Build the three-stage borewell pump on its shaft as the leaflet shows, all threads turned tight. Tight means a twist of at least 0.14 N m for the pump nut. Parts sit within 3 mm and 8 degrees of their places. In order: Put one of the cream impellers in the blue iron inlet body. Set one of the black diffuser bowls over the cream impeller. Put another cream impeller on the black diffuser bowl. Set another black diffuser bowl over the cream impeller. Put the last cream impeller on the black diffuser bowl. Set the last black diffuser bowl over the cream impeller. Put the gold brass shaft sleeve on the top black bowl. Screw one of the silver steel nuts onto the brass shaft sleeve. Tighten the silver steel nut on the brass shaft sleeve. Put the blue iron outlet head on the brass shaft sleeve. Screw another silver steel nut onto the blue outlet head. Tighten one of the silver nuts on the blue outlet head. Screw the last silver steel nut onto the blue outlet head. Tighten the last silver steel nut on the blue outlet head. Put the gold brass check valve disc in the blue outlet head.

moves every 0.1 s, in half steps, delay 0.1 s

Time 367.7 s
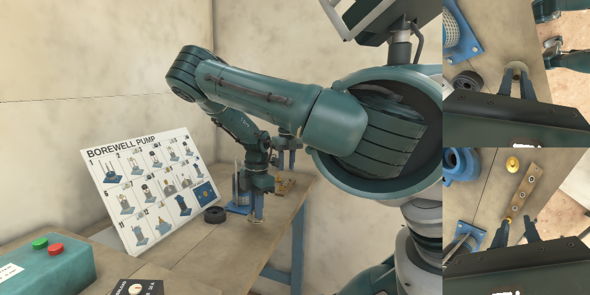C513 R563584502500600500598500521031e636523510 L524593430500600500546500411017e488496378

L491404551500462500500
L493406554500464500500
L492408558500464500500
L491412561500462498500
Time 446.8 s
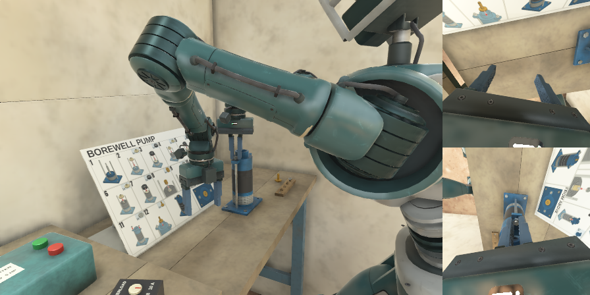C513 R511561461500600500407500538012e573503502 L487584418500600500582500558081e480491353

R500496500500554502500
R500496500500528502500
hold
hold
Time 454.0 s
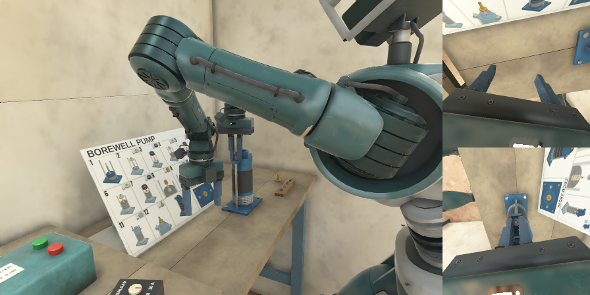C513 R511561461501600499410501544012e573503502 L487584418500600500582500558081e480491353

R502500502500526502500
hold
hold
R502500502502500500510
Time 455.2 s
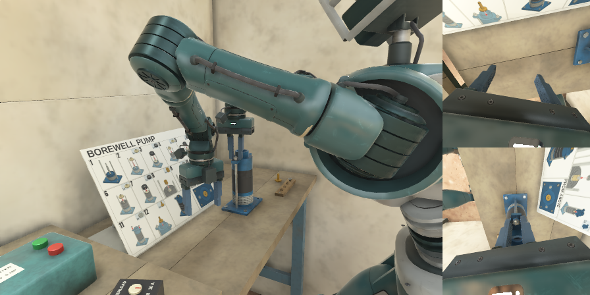C513 R511561462500600500403500525019e573504502 L487584418500600500582500558081e480491354

R500500500500388498500
R500500500501388496500
R500500500501390496500
R500500500500390498500
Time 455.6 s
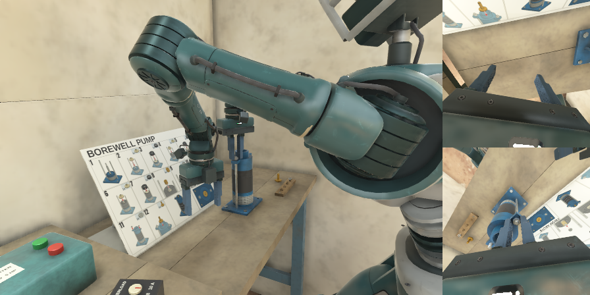C513 R511561462500600500421500439019e572506502 L487584418500600500582500558081e480491353

R500500500500388498500
R500500500500388498500
R500500500500388498500
R500500500500390498500e500502500
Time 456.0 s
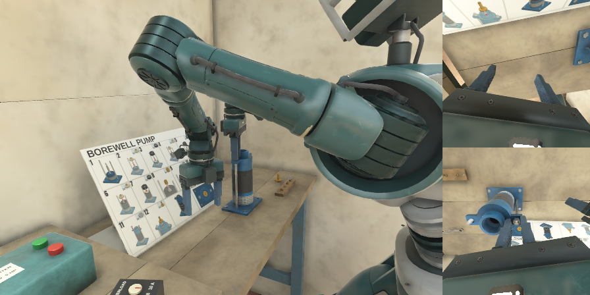C513 R511561461500600500479500402019e572508503 L487584418500600500582500558081e480491353

R500500500500390498500
R498500500500388498500
R500500500500388498500
R500500500500388498500
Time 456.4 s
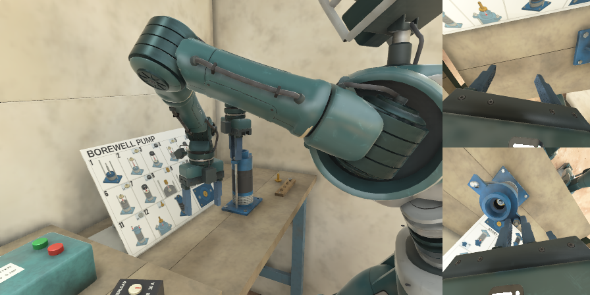C513 R511561462500600500564500423019e572510503 L487584418500600500582500558081e480491353

R500500500500390498500
R500500500500390498500
R500500500500388498500
R500500500500388498500e500500500
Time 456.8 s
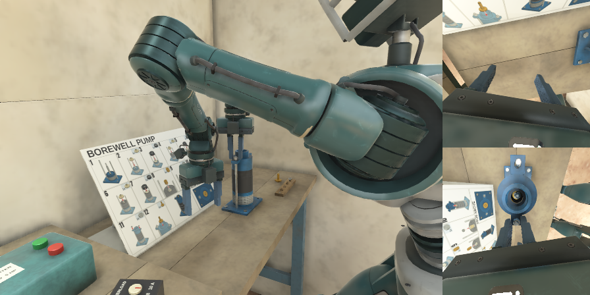C513 R511561462500600500599500483019e572511503 L487584418500600500582500558081e480491353

R500500500500390498500
R500500500502390498500
R500500500503390497500
R500500500501388496500
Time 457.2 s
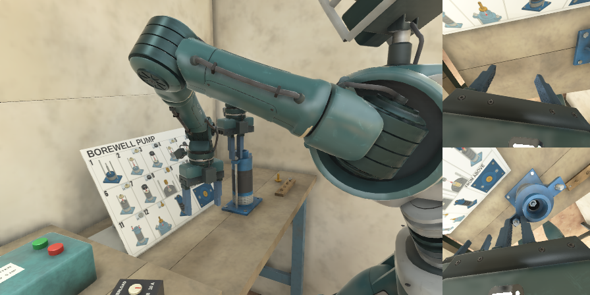C513 R511561462500600500574500567019e572513503 L487584418500600500582500558081e480491353

R500500500500388498500
R500500500500396498500
R500500500500434498500
hold
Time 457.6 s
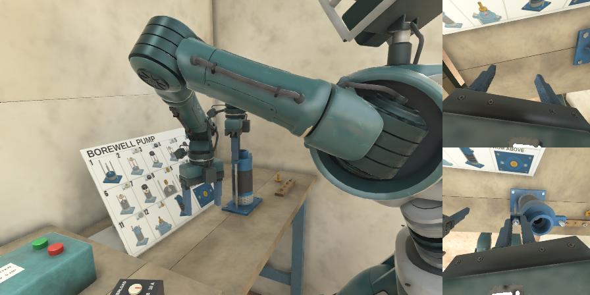C513 R511561462500600500518500598019e572514503 L487584418500600500582500558081e480491353

R500500500500496500500
R500500500500500500481
hold
hold
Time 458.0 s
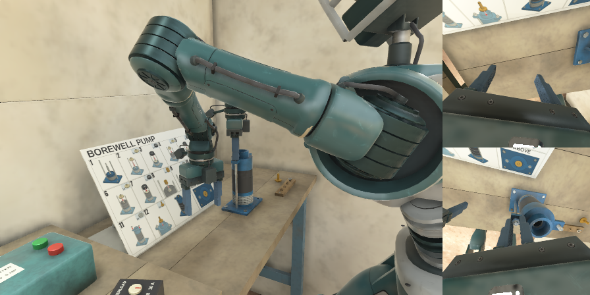C513 R511561461500600500513500599013e572514503 L487584418500600500582500558081e480491353

hold
R500500500500508500500
R500500500500544500500
R500500500500584502500e502490500
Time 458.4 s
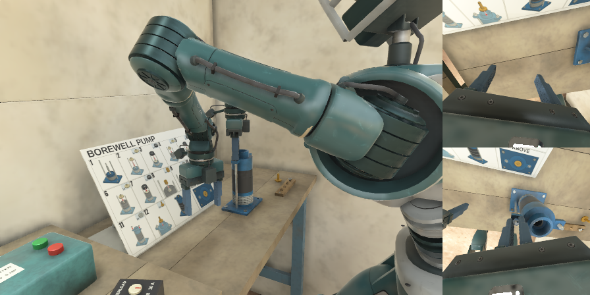C513 R511561461500600500526500597012e571514503 L487584418500600500582500558081e480491353

R500500500500606502500
R500500500500612502500
R500500500500612502500
R500500500499610504500
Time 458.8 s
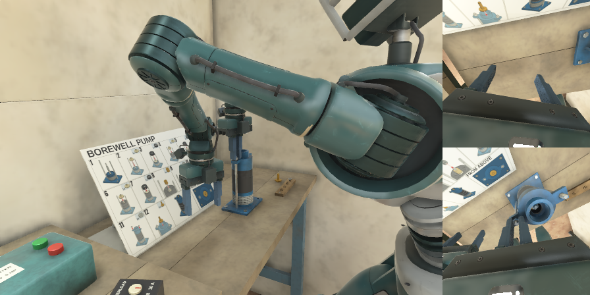C513 R511561461501600500587500550012e571512503 L487584418500600500582500558081e480491354

R500500500499610504500e504490501
R500500500499612504500
R500500500499612504500
R500500500499612504500
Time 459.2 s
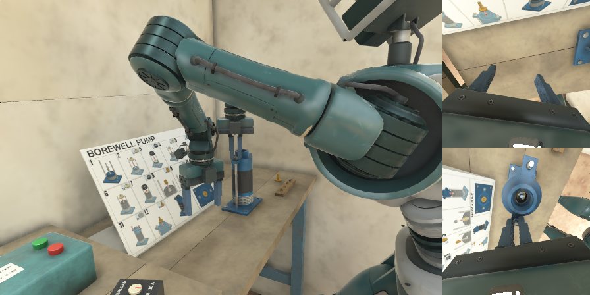C513 R511561461500600500598500482012e572511503 L487584418500600500582500558081e480491354

R500500500500610502500
R500500500500610502500
R500500500501612504500e500488498
R500500502501612504500
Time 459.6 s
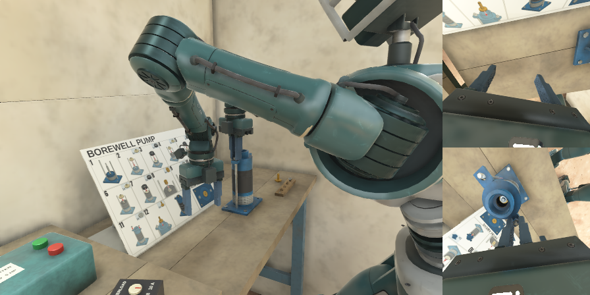C513 R511561461500600499546499411012e572510503 L487584418500600500582500558081e480491353

R500500502501610504500
R500500502500610502500
R500500502500612502500e502486498
R500500502502612502500
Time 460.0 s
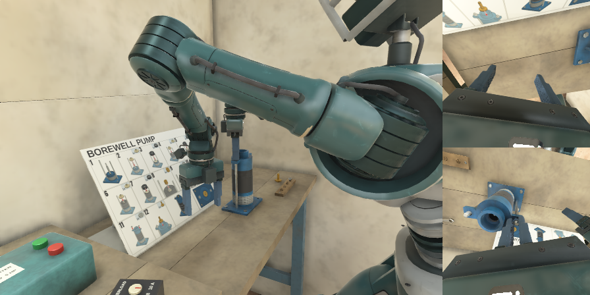C513 R511561461500600499478499402012e572509503 L487584418500600500582500558081e480491353

R500500502502612502500
R500500502501610504500
R500500502501610504500
R500502502500612502500
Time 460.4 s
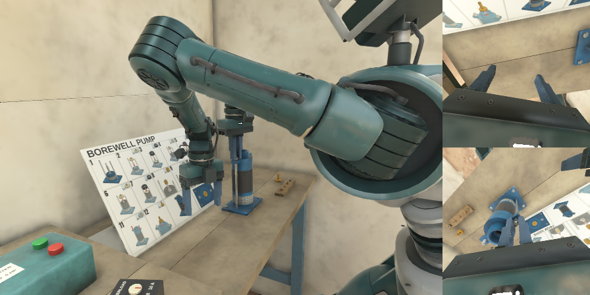C513 R511561461500600500415500448012e572506502 L487584418500600500582500558081e480491353

R500502502500612502500e502486498
R500502502500612502500
R500502502500612502500
R500502502502604502500
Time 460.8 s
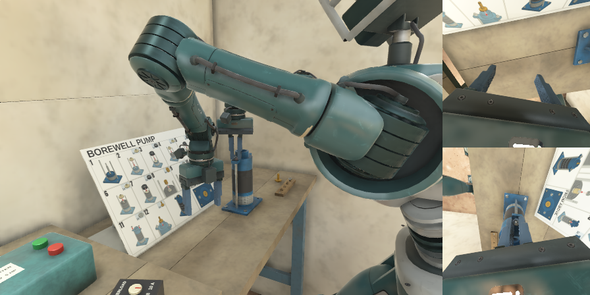C513 R511561461500600499404501526012e573504502 L487584418500600500582500558081e480491353

R500500502502566502500
hold
hold
hold
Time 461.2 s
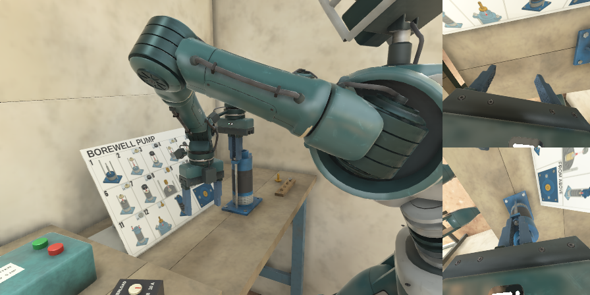C513 R511561461500600499421501561012e573503502 L487584418500600500582500558081e480491353

R502500502502500502510
R502500502502500502507
hold
hold
R498500500500476498500
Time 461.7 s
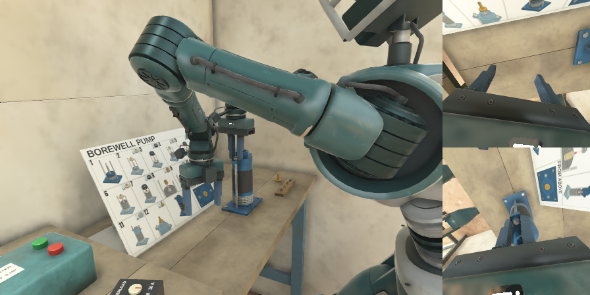C513 R511561461500600500421500562019e573503502 L487584418500600500582500558081e480491353

R498500500500432498500
R500500500500400498500
R502502500500390498500
R500502500501390496500
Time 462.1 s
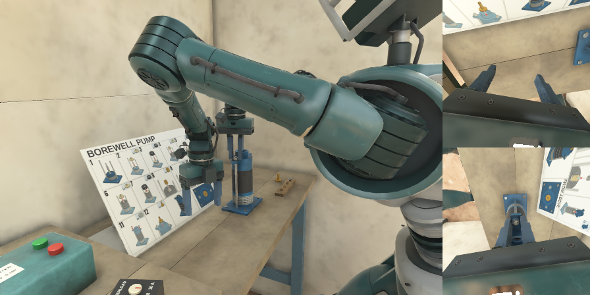C513 R511561462500600500403500525019e573504502 L487584418500600500582500558081e480491353

R500500500501390496500e498504500
R500500500500390498500
R500500500500388498500
R500500500500388498500
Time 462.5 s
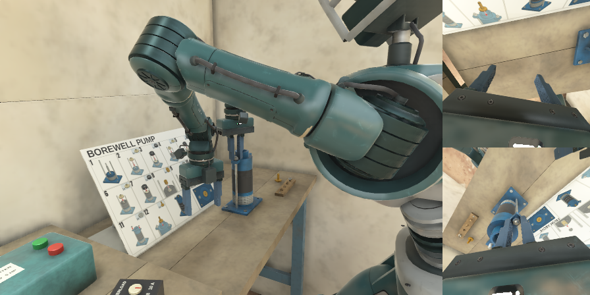C513 R511561462500600500420500439019e573507503 L487584418500600500582500558081e480491353

R498500500500388498500
R500500500500388498500
R500500500500390498500
R500500500500390498500
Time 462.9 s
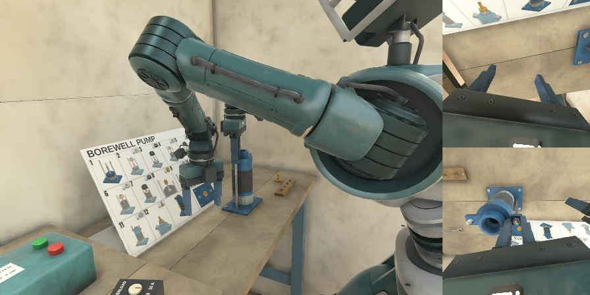C513 R511562462500600500489500401019e572509503 L487584418500600500582500558081e480491353

R500500500500388498500e498504500
R500500500501388496500
R500500500500390498500
R500500500500390498500
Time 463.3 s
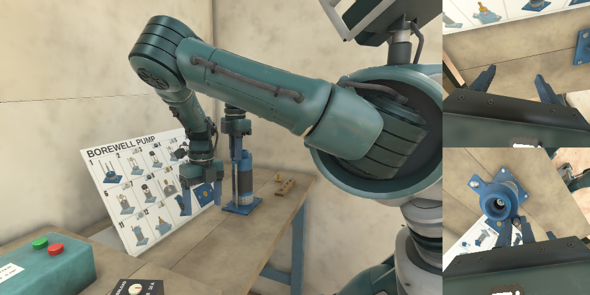C513 R511561462500600500564500423019e572510503 L487584418500600500582500558081e480491353

R500500500500388498500
R500500500500388498500
R500500500500390498500e500500500
R500500500500390498500
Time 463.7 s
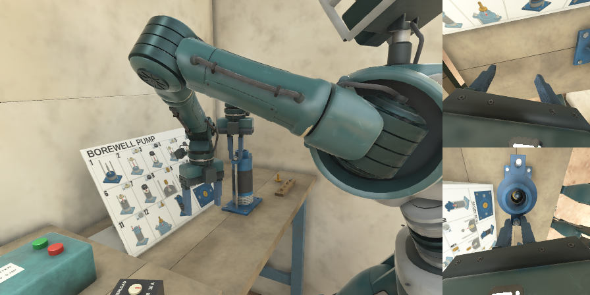C513 R511562462500600499600500493019e572512503 L487584418500600500582500558081e480491353

R500500500502388498500
R500500500502388498500
R500500500500388498500
R500500500501390496500
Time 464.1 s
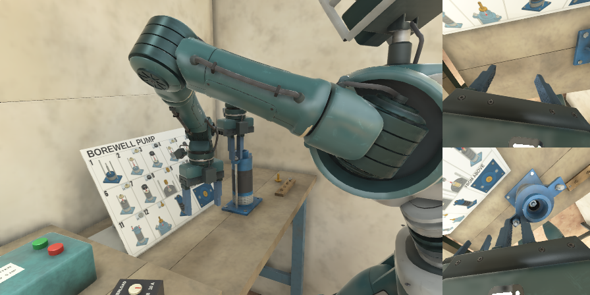C513 R511561462499600500581500559019e572513503 L487584418500600500582500558081e480491353

R500500500501390496500
R500500498500412498500
R500500500500456500500
R500500500500488500500
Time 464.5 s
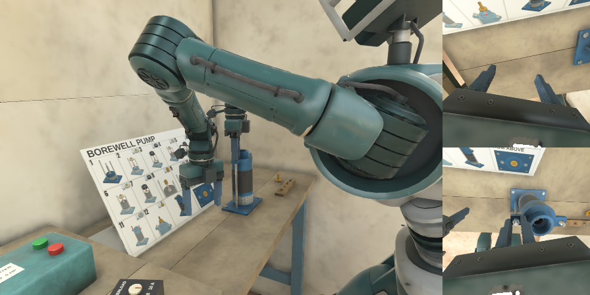C513 R511561461500600500515500599019e572514503 L487584418500600500582500558081e480491353

hold
R500500500500500500481
hold
hold
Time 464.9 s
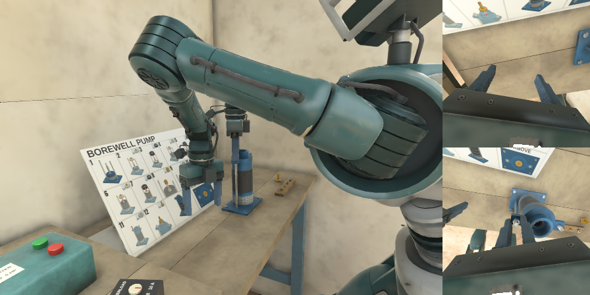C513 R511561461500600499513501599014e572514503 L487584418500600500582500558081e480491353

hold
R500500500500524500500
R500500502500568500500e502492500
R500500502500600502500
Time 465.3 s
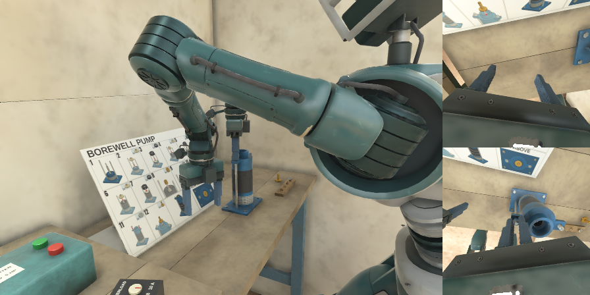C513 R511561461500600499526501597012e572514503 L487584418500600500582500558081e480491353

R500500500500610502500
R500500500500610502500
R500500500500612502500
R500500500499612504500e504488501
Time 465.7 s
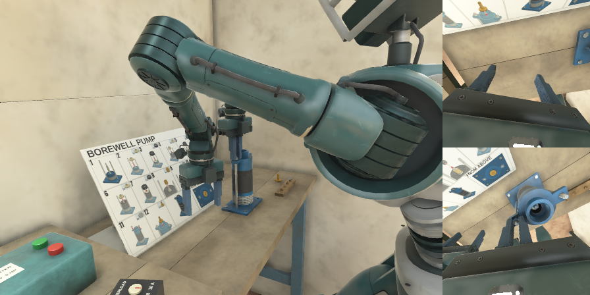C513 R511561461501600500587500550012e572513503 L487584418500600500582500558081e480491353

R500500500501610504500
R500500500501610504500
R500500500500612502500
R500500500499612504500
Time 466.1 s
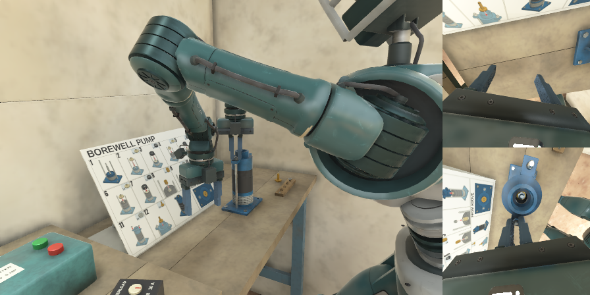C513 R511561461500600500596500472012e572511503 L487584418500600500582500558081e480491353

R500500502499612504500
R500500502499610504500e504490501
R500500502500612502500
R500500502500612502500
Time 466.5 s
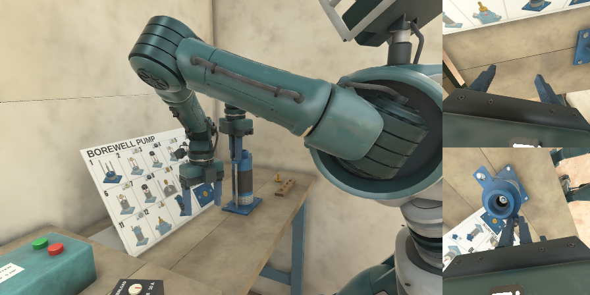C513 R511562461500600500555500416012e572510503 L487584418500600500582500558081e480491353

R500500502499612504500
R500500502501610504500
R500500502502610502500e502484498
R500500502500612502500
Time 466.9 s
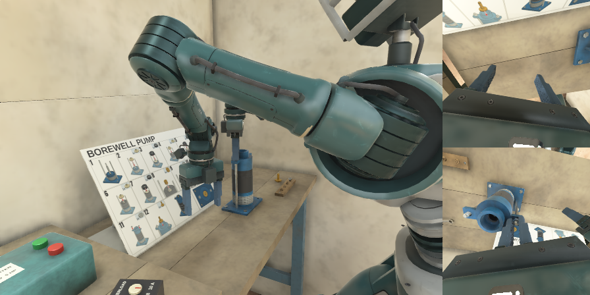C513 R511562461500600499468499405012e572508503 L487584418500600500582500558081e480491353

R500500502500612502500
R500500502502612502500
R500500502501610504500
R500500502501610504500
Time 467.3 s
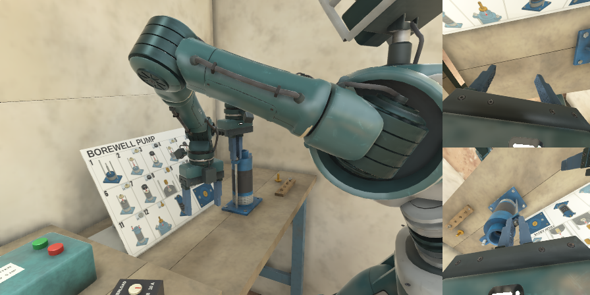C513 R511562461500600500409500458012e572506502 L487584418500600500582500558081e480491353

R500502502499612504500
R500502502500612502500e502486498
R500500502500612502500
R500500502500588502500
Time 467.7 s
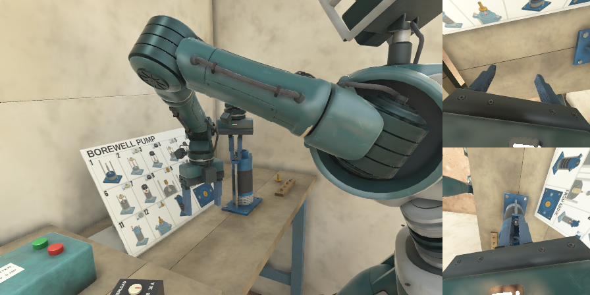C513 R511562461500600499407500536012e573503502 L487584418500600500582500558081e480491354

R500500502502544502500
hold
hold
R500500502502500500510
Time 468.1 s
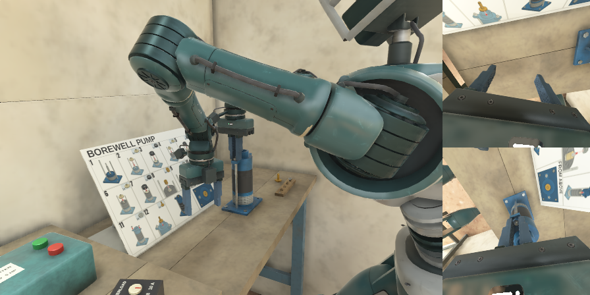C513 R511562461500600499421501562012e573503502 L487584418500600500582500558081e480491354

R500500502502500500507
hold
hold
R500500500500492500500
